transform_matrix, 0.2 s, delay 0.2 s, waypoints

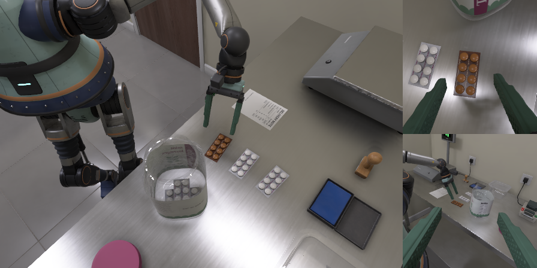R 258 -63 415, 17 94 -28, 98 -17 5, 80. L 278 533 73, 43 -20 -88, -43 -90 0, 67. Camera 694 478 665, -56 0 -83, 7 100 -4
right matrix: -0.002 0.985 0.173 0.258 0.282 -0.166 0.945 -0.063 0.959 0.051 -0.278 0.415; gripper: 0.080
left matrix: 0.797 -0.428 0.425 0.278 -0.380 -0.904 -0.197 0.533 0.469 -0.005 -0.883 0.073; gripper: 0.067

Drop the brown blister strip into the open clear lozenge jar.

right matrix: -0.002 0.985 0.173 0.258 0.282 -0.166 0.945 -0.063 0.959 0.050 -0.278 0.415
left matrix: 0.793 -0.430 0.431 0.277 -0.380 -0.903 -0.201 0.536 0.475 -0.004 -0.880 0.060
